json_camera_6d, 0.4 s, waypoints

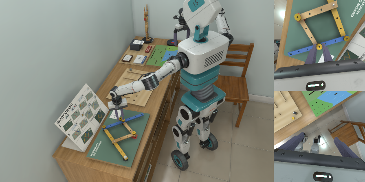R 389 -433 1986, 8 75 66, 84 -40 36, 128. L -121 200 1669, 8 75 66, -97 21 -12, 23. Base. Camera 1344, -8 -75 -66
{"right": {"position": [0.389, -0.433, 1.986], "rotation": [-0.533, -0.526, 0.662, 0.842, -0.402, 0.359], "gripper": 0.128}, "left": {"position": [-0.121, 0.200, 1.669], "rotation": [0.226, 0.626, -0.746, -0.971, 0.209, -0.119], "gripper": 0.023}, "base": [0.000, 0.000, 0.000]}

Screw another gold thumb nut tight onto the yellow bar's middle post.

{"right": {"position": [0.389, -0.433, 1.986], "rotation": [-0.533, -0.526, 0.662, 0.842, -0.402, 0.358], "gripper": 0.128}, "left": {"position": [-0.152, 0.258, 1.605], "rotation": [0.797, 0.346, -0.495, -0.599, 0.563, -0.569], "gripper": 0.017}, "base": [0.000, 0.000, 0.000]}
